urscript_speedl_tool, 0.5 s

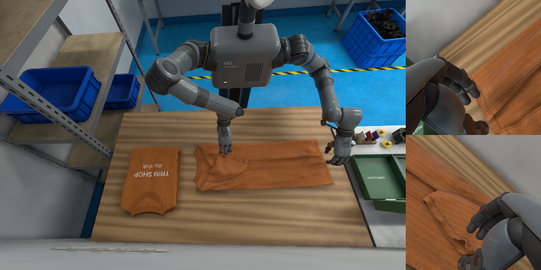R 57 875 409, 0 100 0, -1 0 -100, 36, tips 17 20 124, 26 73 124, 6 73 124, -15 73 121. L 548 885 338, -1 100 0, 2 0 100, 35, tips 16 -21 123, 26 -73 124, 6 -73 124, -15 -73 121. Base. Camera 957, -7 87 48, 100 8 0

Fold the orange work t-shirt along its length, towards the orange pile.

speedl(in_tool([0.000, 0.000, -0.018, 0.00, 0.00, 0.00]), a=5) # right
rq_move(159) # right
set_thumb([0.000, 0.000, 0.000]) # right
set_index([0.000, 0.000, 0.000]) # right
set_middle([0.000, 0.000, 0.000]) # right
set_ring([0.000, 0.000, 0.000]) # right
speedl(in_tool([0.000, 0.000, -0.018, 0.00, 0.00, 0.00]), a=5) # left
rq_move(160) # left
set_thumb([0.000, 0.000, 0.000]) # left
set_index([0.000, 0.000, 0.000]) # left
set_middle([0.000, 0.000, 0.000]) # left
set_ring([0.000, 0.000, 0.000]) # left
set_base([0.000, 0.000, 0.000])
